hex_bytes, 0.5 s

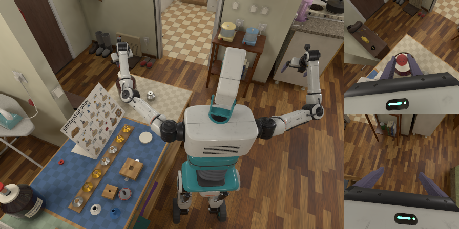R 791 924 1108, 16 85 50, 95 0 -32, 128. L -356 946 1228, -24 84 49, 90 0 45, 41. Camera 1269, 0 77 63, 100 0 0

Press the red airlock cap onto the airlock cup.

8017FF8008008008000008527FC780800800800885
